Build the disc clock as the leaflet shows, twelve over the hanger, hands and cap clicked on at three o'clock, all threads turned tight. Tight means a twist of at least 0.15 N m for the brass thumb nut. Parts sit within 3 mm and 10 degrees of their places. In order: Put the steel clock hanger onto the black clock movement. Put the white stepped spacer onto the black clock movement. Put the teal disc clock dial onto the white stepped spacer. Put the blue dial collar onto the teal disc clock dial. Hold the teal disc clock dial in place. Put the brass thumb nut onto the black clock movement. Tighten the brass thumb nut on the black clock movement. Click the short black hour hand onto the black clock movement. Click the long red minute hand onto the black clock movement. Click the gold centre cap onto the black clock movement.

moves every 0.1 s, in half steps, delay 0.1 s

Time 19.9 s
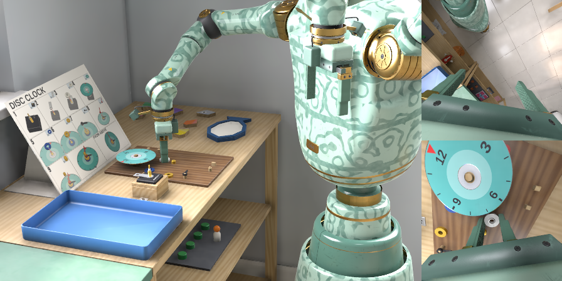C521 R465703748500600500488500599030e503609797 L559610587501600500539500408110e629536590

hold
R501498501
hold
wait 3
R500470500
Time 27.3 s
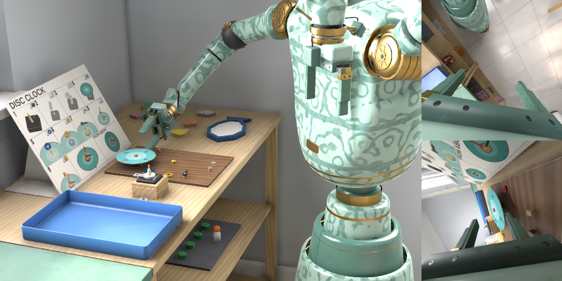C521 R450691754459533415514595529058e522621810 L559610587501600500539500408110e629536590

R495504487
R497502494
hold
hold
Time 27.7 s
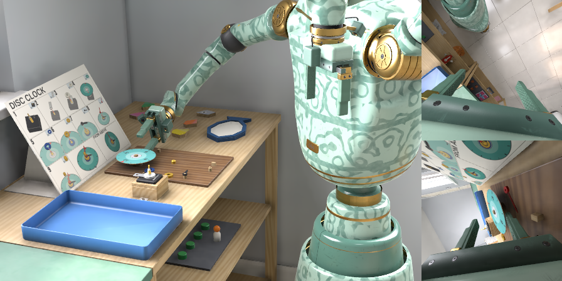C521 R448692751459533415514595530058e521623809 L559610587501600500539500408110e629536590

hold
R501498501500500500460
R501498501500500500460
R500498500500500500460
R500500500500500500475
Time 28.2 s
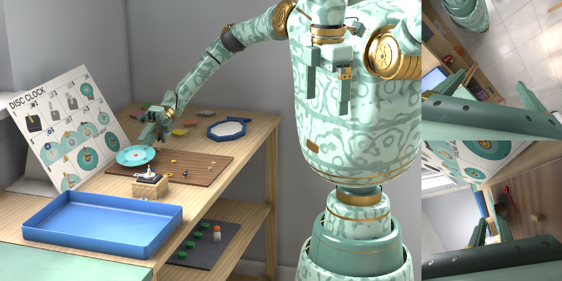C521 R448692751459533415514594530016e521623809 L559610587501600500539500408110e629536590

hold
hold
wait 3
Re510512501
Re519522503
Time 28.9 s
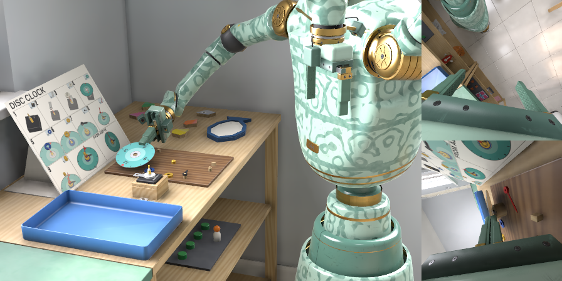C521 R448692751459533415514594530000e521623808 L559610587501600500539500408110e629536590

Re521524503
Re521524501
Re523526499
Re524530498
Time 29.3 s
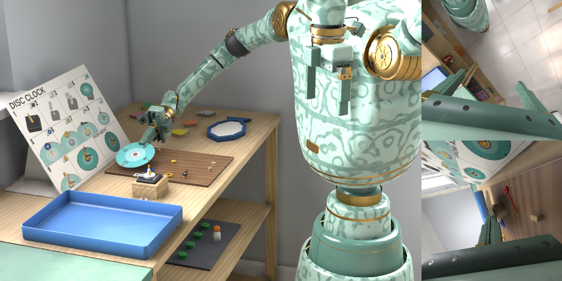C521 R448692751459533415514594530000e525627809 L559610587501600500539500408110e629536590

Re522532496
Re522532493
Re524534492
Re524536489
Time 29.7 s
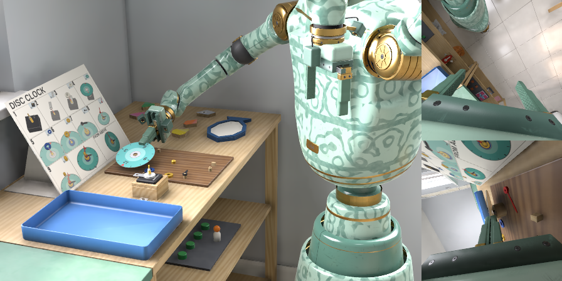C521 R448692751459533415514594530000e530634808 L559610587501600500539500408110e629536590

Re523538486
Re522538482
R503486500e519524491
R501462501e513496509
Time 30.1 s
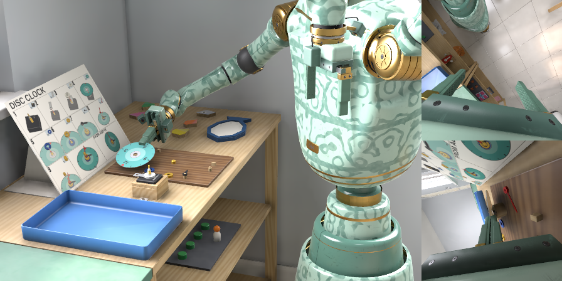C521 R448692751459533415514594530000e535641805 L559610587501600500539500408110e629536590

R504444493497504500500
R508442477497512500500
R514456456496524502500
R519478438494536503500
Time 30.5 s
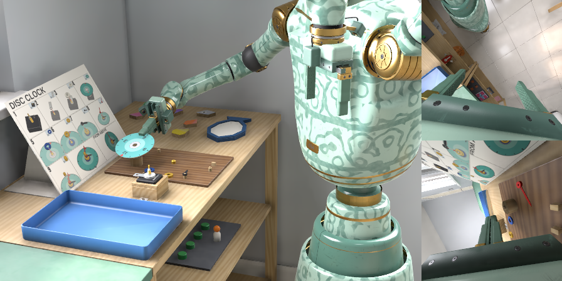C521 R449683749456532416515595528000e539638809 L559610587501600500539500408110e629536590

R524492424492544506500
R528496417492550509500
R529494412492552509500
R533494411492556509500
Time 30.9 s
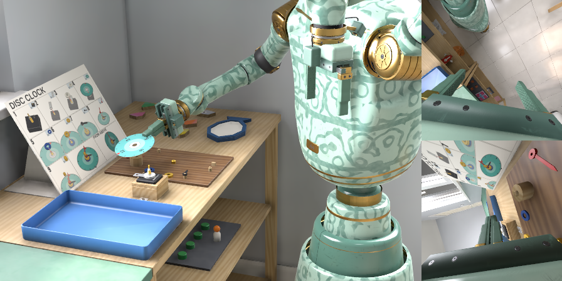C521 R453680735432527432519596519000e548642809 L559610587501600500539500408110e629536590

R536498411493558510500
R539500408496560510500
R540498403496560510500
R540496409496556510500
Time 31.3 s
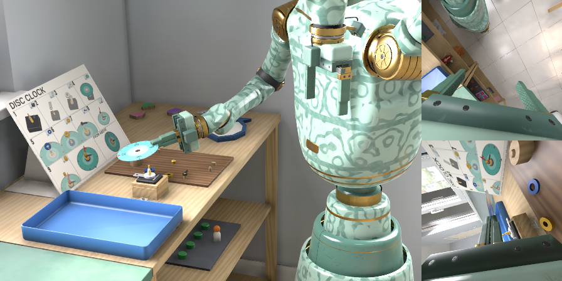C521 R460679716409519464517598507000e551658795 L559610587501600500539500408110e629536590

R538498418499552510500
R531498434500544508500e542540348
R523498448500532506500
R514498470500518503500
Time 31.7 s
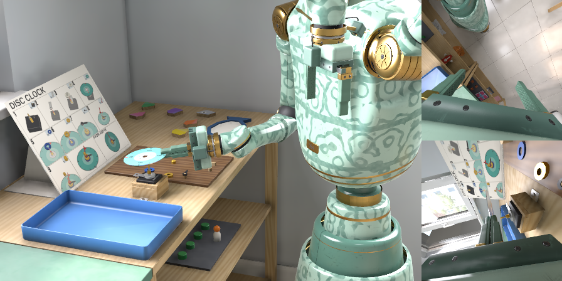C521 R467678699401512499512599500000e563675758 L559610587501600500539500408110e629536590

R508500488
hold
hold
hold
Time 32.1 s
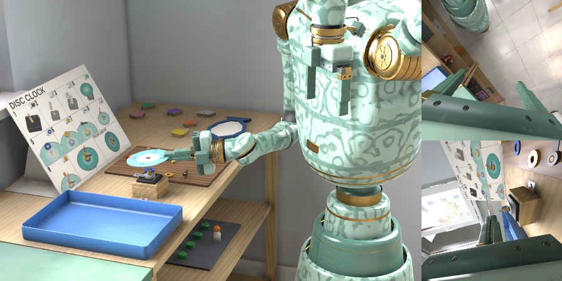C521 R469678695401510508510599500000e565675750 L559610587501600500539500408110e629536590

R500504497
R500508497499502501500
R500514497
R500518497500502500500
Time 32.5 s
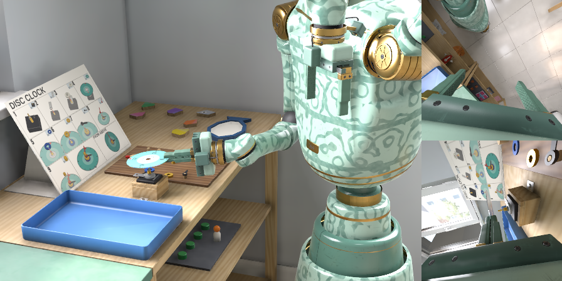C521 R469679695401510508510599499000e565675749 L559610587501600500539500408110e629536590

R500524497
R500526500
R501526501
R501524501
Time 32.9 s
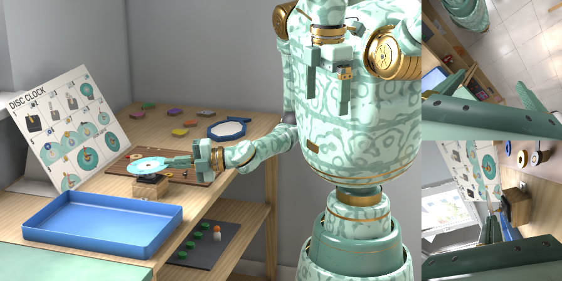C521 R469684694401510509510599499000e565675748 L559610587501600500539500408110e629536590

R500522500
R500518500
R500512500
R500506500
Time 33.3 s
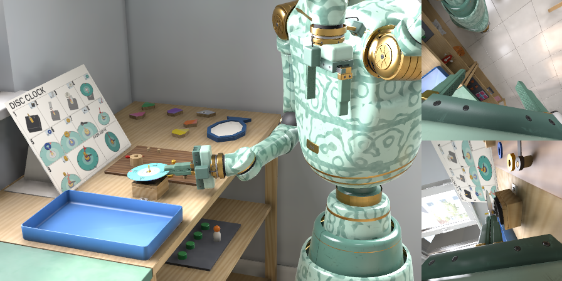C521 R469688694401510509510599499000e564675748 L559610587501600500539500408110e629536590

R500502500
hold
hold
R501500501500500500522
hold
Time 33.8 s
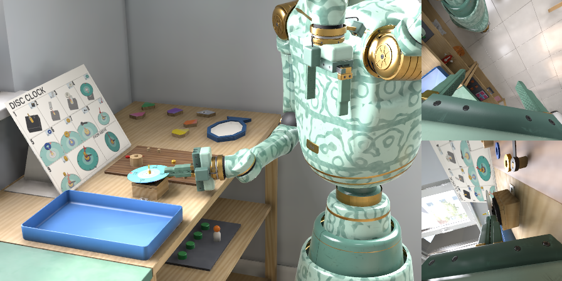C521 R469689694401510509510599499000e564675748 L559610587501600500539500408110e629536590

R500498500
hold
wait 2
R511498500
R524496498
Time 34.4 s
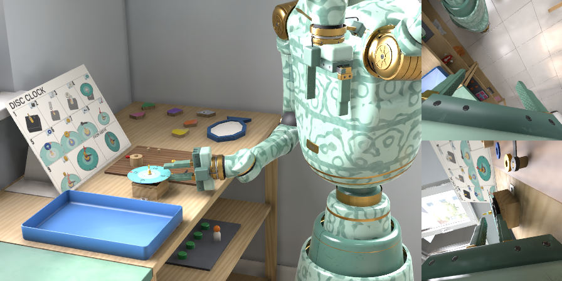C521 R469689694401510509510599499022e564675748 L559610587501600500539500408110e629536590

R532488497
R534474499
R521446501501500499500
R506426505500502494500
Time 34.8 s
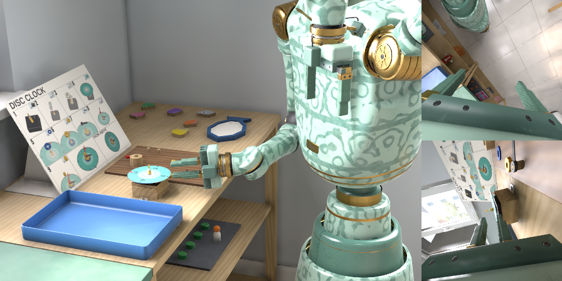C521 R475687694401510509510599499022e569675749 L559610587501600500539500408110e629536590

R490434520503504479500e506498484
R477458536507508460521e500500467
R464486554510508442500e480502457
R457506564513506430500e450502451
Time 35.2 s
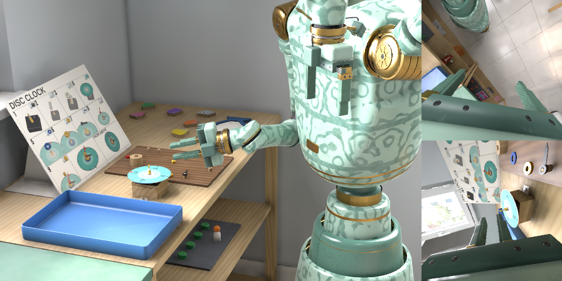C521 R474675698404525512525597501031e571675746 L559610587501600500539500408110e629536590

R453516571514502423500e418498444
R454516574513500417500e398490428
R455514576505500415500e383474406
R459512571495504414500e372452391
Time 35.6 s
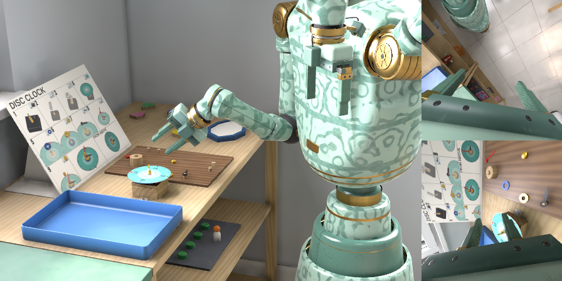C521 R464677713430569519571570508043e556674735 L559610587501600500539500408110e629536590

R467518562482508416500e372430388
R475528551473510423500e377414406
R484550532471510440500
R491564519476508459500
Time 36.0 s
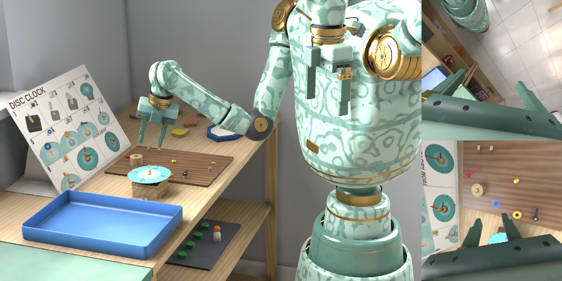C521 R456681726480597511598520500043e530662714 L559610587501600500539500408110e629536590

R495560512488506478500
R499542504497504492500
R501522501
hold
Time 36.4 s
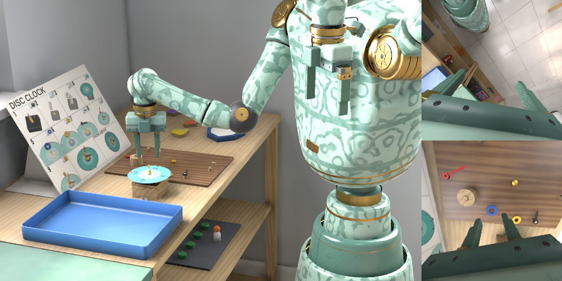C521 R455692729501600500600499496043e522658715 L559610587501600500539500408110e629536590

hold
R500500500
R500502500
R500508503
R500516506
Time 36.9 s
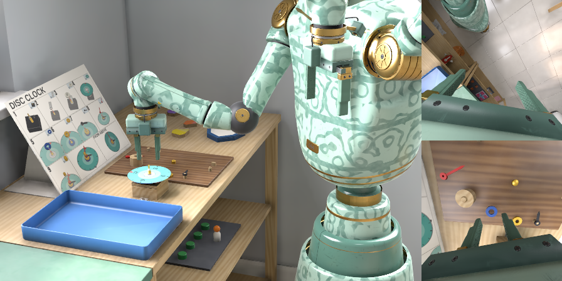C521 R455693729500600500600500495043e523658716 L559610587501600500539500408110e629536590

R499526507
R497530506
R499530501
R501528501
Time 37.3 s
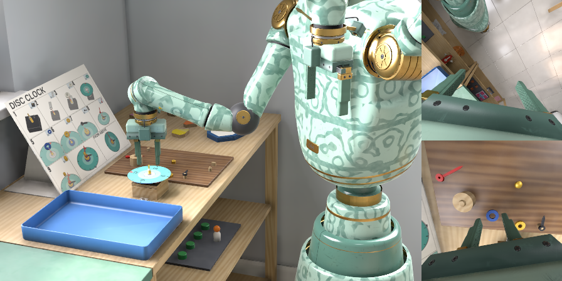C521 R455698730500600501600500495043e523660719 L559610587501600500539500408110e629536590

R501520501
R500512500
hold
hold
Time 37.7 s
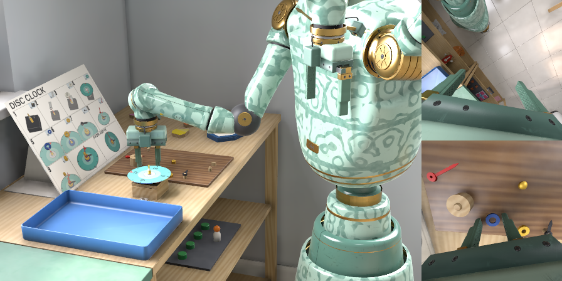C521 R455703730500600500600500495043e524662722 L559610587501600500539500408110e629536590

R501498501500500500460
R500498500500500500460
R500500500499500501471
hold
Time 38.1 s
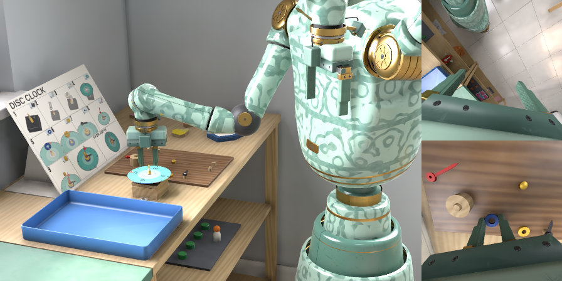C521 R455703730500600500600500495029e525662722 L559610587501600500539500408110e629536590

R501500501500500500500
hold
hold
R500470500
R500438500
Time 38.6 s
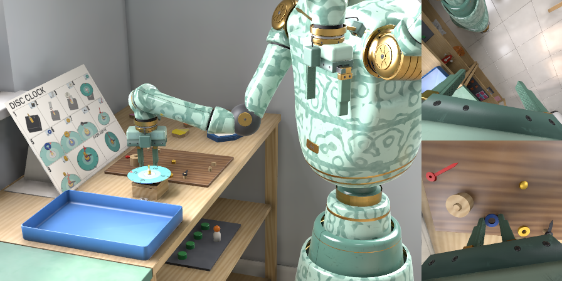C521 R455703730500600500600500495029e525662722 L559610587501600500539500408110e629536590

R502408491
R503394479
R506400449
R511418420
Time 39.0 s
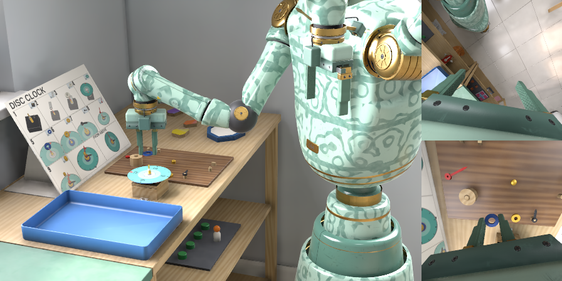C521 R455689729499600500600501495029e521655712 L559610587501600500539500408110e629536590

R513450398e515464443
R514480388e521490471
R513498398e517506491
R510500412e511506497
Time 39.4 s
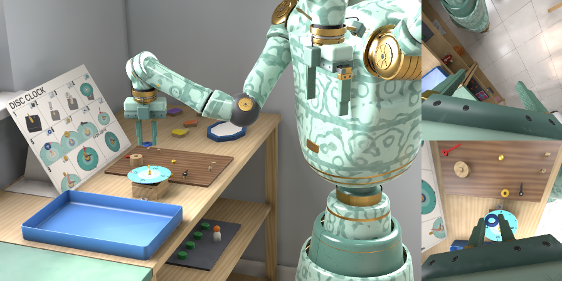C521 R457675709500600501600500495029e523648700 L559610587501600500539500408110e629536590

R506500443e503502500
R504498472e501502501
R502500491
hold
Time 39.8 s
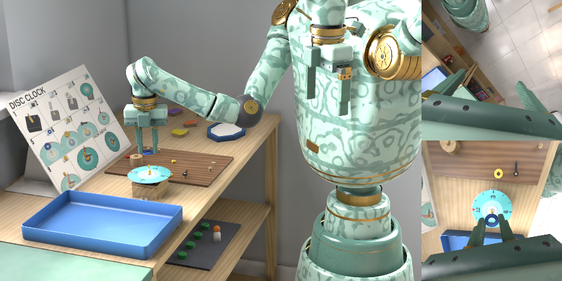C521 R458676696500600501600500495029e524649700 L559610587501600500539500408110e629536590

hold
hold
R500506500
R499514501
R499522501
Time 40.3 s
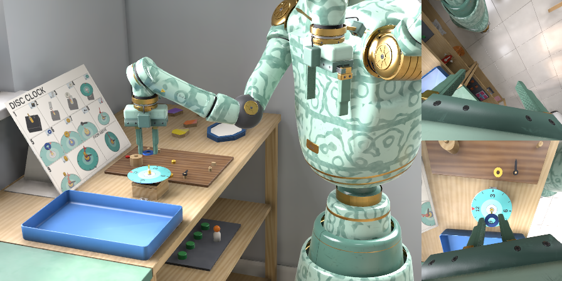C521 R458676696500600500600500495029e524649700 L559610587501600500539500408110e629536590

R500528500
R500532500
R501536501
R500534500
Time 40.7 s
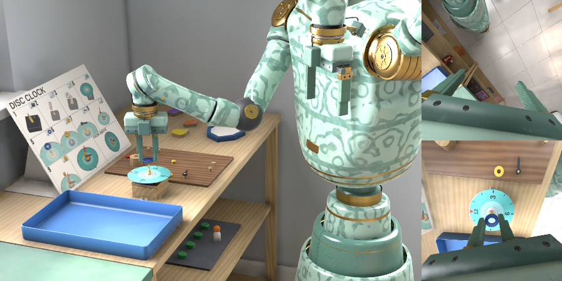C521 R458682696500600500600500495029e525653704 L559610587501600500539500408110e629536590

R500534500
R500528500
R500524503
R501514501
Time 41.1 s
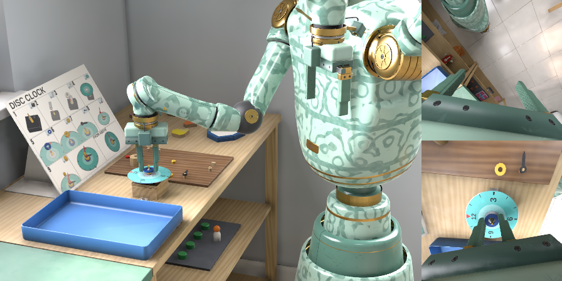C521 R458689695500600500600500495029e525656709 L559610587501600500539500408110e629536590

R500506500
hold
hold
R501500501
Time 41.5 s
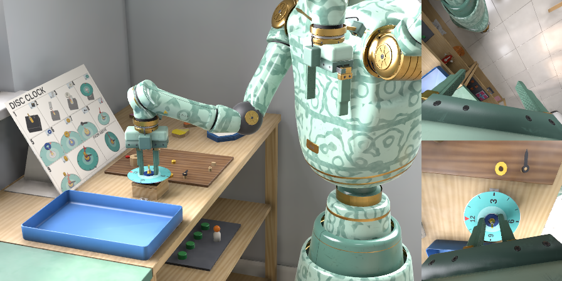C521 R458691696500600500600500495029e525657711 L559610587501600500539500408110e629536590

hold
hold
R500500500500500500510
hold
hold
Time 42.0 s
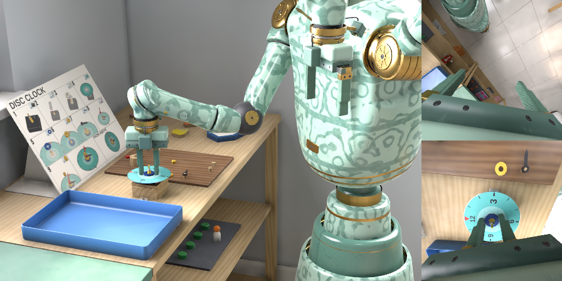C521 R458691696500600500600500495039e525657711 L559610587501600500539500408110e629536590

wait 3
Re498502509
Re491508524
Re485512540
Re478512550
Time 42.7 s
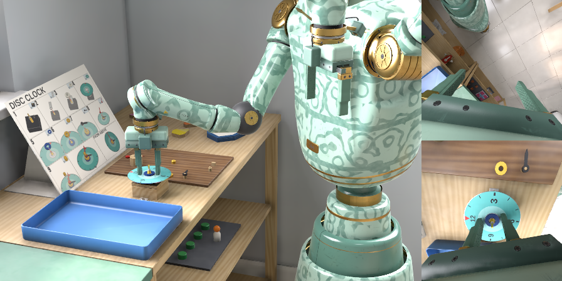C521 R458691695500600500600500495039e524658713 L559610587501600500539500408110e629536590

Re475510556
R499498501e473506559
Re469502564
Re463496570
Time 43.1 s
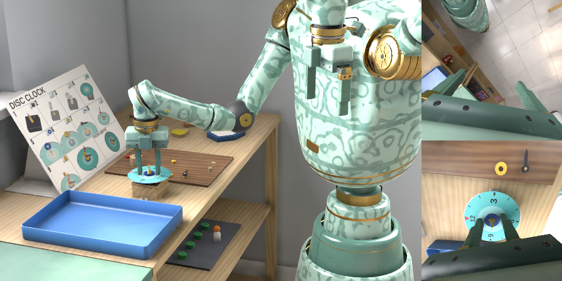C521 R458691695500600501600500495039e520660724 L559610587501600500539500408110e629536590

Re459488574
R500498500e456478574
Re453470571
Re453462566
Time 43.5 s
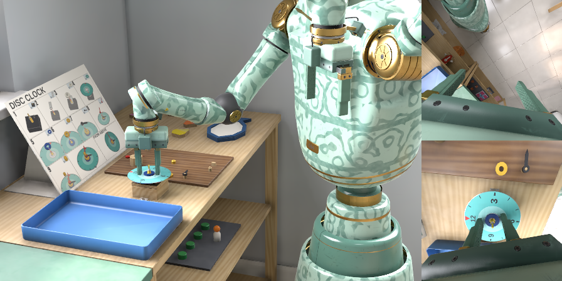C521 R458691696500600501600500495039e512657738 L559610587501600500539500408110e629536590

Re454456561
Re456452554
Re457446547
Re459442541
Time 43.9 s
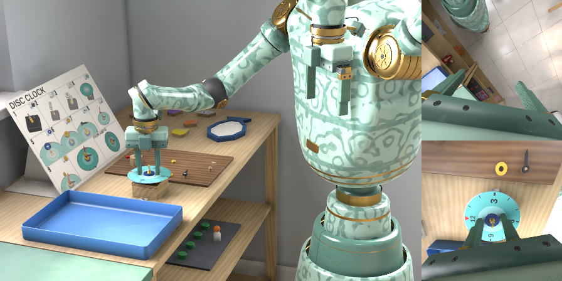C521 R458691696500600501600500495039e503649750 L559610587501600500539500408110e629536590

R500490500e465444533
R500470500e471454522
R500452500499496501500e477460517
R503450506500486500500
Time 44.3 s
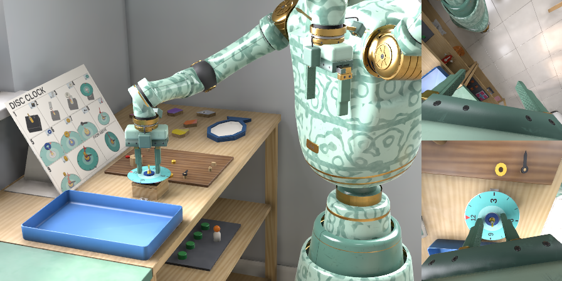C521 R458690696500600501600500495039e495638757 L559610587501600500539500408110e629536590

R506460514500470500500
R511478524500448500500
R515492530500430500500
R519500539500416500500
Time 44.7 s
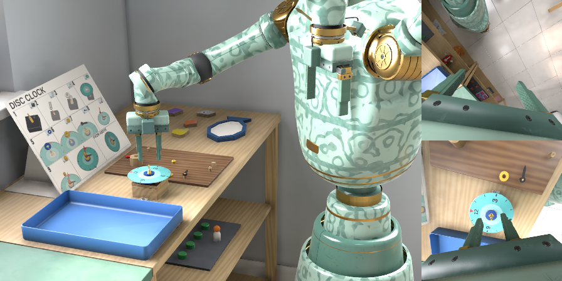C521 R459681698499600500599501516039e494634761 L559610587501600500539500408110e629536590

R522500544500406500500
R525500547501398499500e523512543
R525500547503396500500
R525500544501400501500
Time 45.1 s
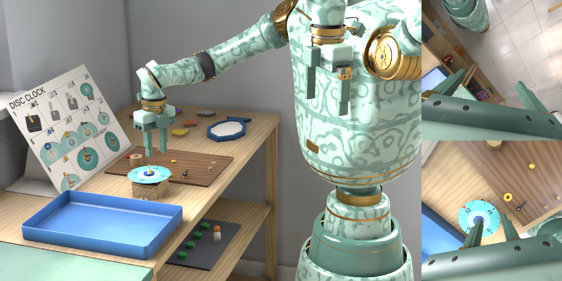C521 R464681707500600500568500573039e497636770 L559610587501600500539500408110e629536590

R522504542500406500500
R519514539500416500500
R515530530500432500500
R511550521501452501500e530534511
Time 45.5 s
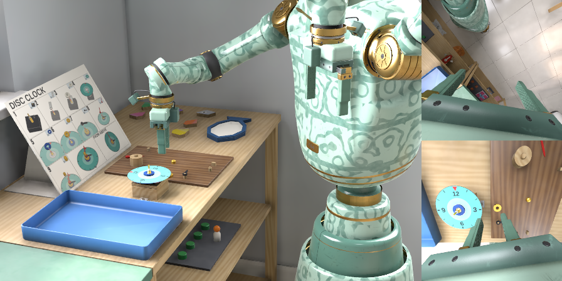C521 R468682716500600500508500600039e502637779 L559610587501600500539500408110e629536590

R506558511501472501500e528538499
R503546506500488500500
R500524503500496500500
R501510501
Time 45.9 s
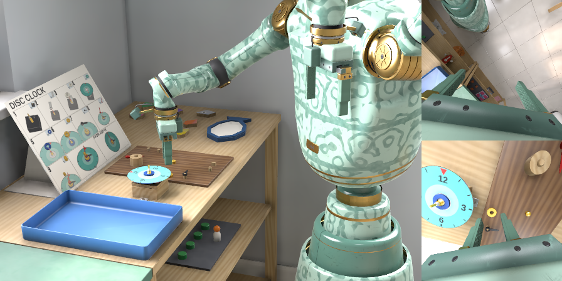C521 R470692719500600500483500599039e508644780 L559610587501600500539500408110e629536590

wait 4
R500498500
hold
R500498500
hold
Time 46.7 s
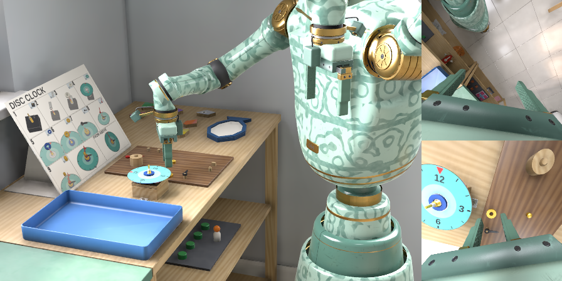C521 R470693719500600500483500599039e508644780 L559610587501600500539500408110e629536590

hold
R501506499
R501516496500502500500
R501526496
R500530497
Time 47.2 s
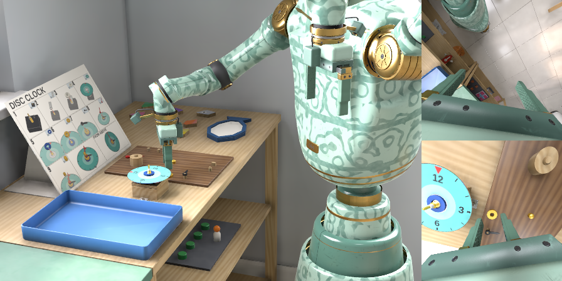C521 R470696718500600500484500599039e509645779 L559610587501600500539500408110e629536590

R500530500
R501528501
R501520501
R500510500
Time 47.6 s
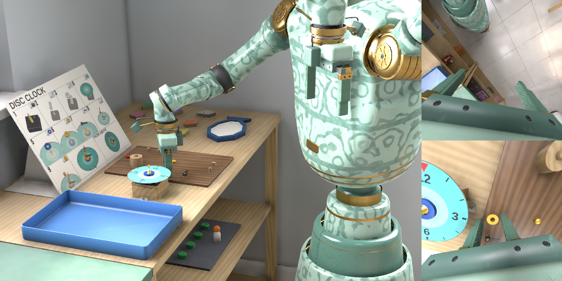C521 R470702718500600500484500599039e510647778 L559610587501600500539500408110e629536590

R500504500
R500500500
hold
R500498500500500500461
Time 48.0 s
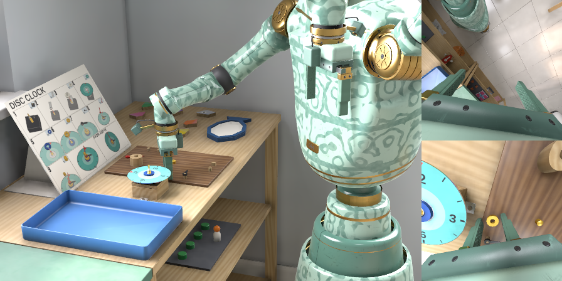C521 R470703718500600500484500599039e511648778 L559610587501600500539500408110e629536590

hold
hold
hold
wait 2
R501470501
